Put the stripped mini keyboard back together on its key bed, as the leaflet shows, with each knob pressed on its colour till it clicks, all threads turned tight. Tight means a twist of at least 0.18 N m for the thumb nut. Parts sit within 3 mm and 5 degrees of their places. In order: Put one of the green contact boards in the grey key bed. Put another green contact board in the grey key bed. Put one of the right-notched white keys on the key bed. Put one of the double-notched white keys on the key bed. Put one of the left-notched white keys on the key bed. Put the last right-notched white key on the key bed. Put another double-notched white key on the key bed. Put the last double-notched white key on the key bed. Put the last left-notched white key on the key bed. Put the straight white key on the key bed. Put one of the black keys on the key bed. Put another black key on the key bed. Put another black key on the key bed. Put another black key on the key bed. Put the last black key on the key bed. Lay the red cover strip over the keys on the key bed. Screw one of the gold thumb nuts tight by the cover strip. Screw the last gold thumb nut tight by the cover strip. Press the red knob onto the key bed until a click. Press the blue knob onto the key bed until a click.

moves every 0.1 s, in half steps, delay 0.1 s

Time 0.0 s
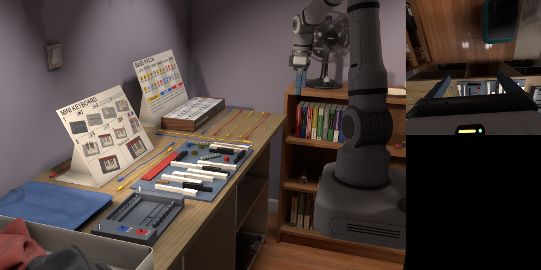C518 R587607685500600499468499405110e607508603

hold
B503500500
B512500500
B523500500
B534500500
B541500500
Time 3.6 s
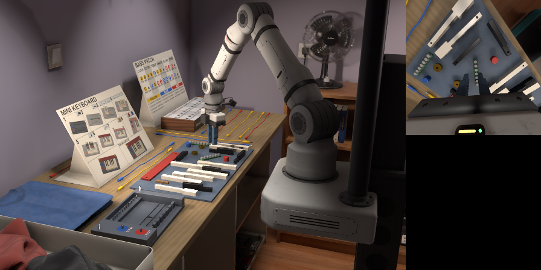C518 R510667711500600500552500414020e541540656

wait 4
R500510494500498500500
R498522489
R496530486
R496530486
R499528491
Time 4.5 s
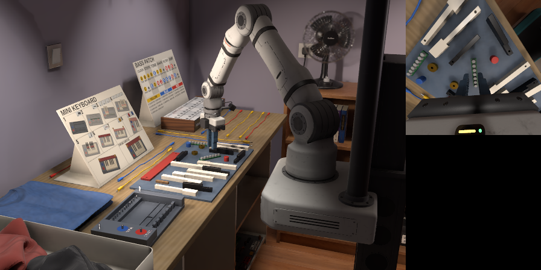C518 R509672709500600500553500415020e539542657

R499528496
R500528500
R500526500
R499520502
R500514500
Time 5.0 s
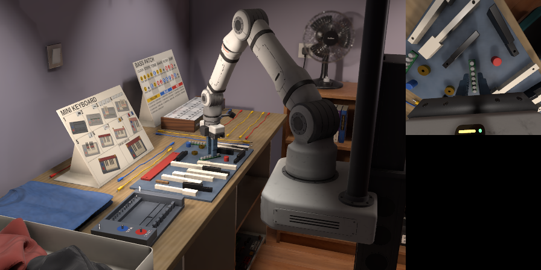C518 R509679708500600500553500415020e538546659

R500506500
hold
R500500500500500500487
hold
hold
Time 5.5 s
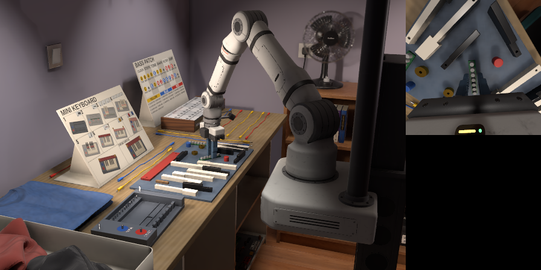C518 R509680708500600500553500415014e537547660

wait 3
R500498500500500500497
R500498500500500500497
R500500500500500500497
R502500501500500500497
R502500501500500500497
R500498500500500500497
R500500500500500500497
R500492500500500500497
R501480498500500500497
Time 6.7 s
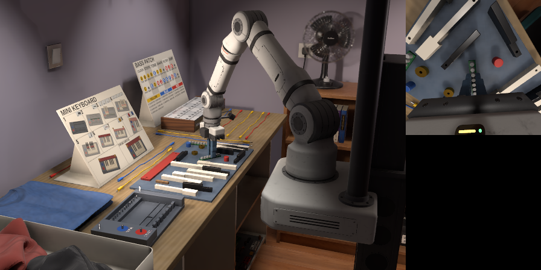C518 R509680708500600500553500415010e538546660

R499460497
R498444495500498500500
R494436481500496500500
R487436457500494500500
R476450428500490500500
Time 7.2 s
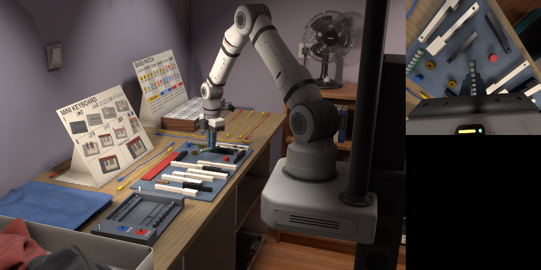C518 R508666704500600500555500416010e540537652

R464470403500486500500
R456488383500484500500
R453496374498482499500
R453500372498482499497
R453500372497480501497
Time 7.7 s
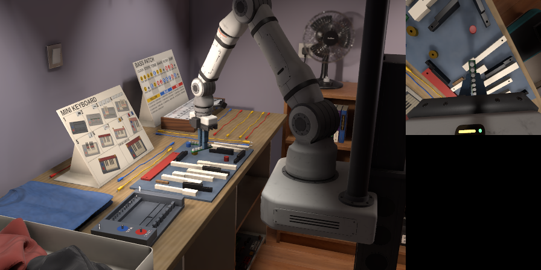C518 R498662679500600500565500424009e535528636

R453500372499480502497
R454500370499482502500
R454500370498482499497
R452500369498482499500
R451500371498480499500
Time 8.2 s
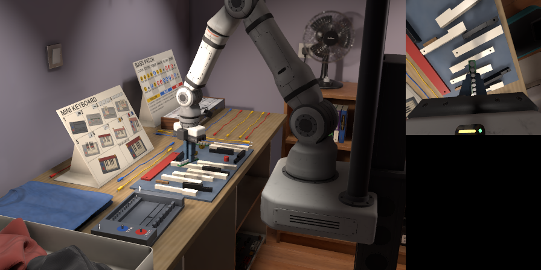C518 R485662643500600501577500437009e528524618

R451500371499480502500
R451500371497482501497
R452500369497482501497
R452500369498482499500
R451500371500480500497
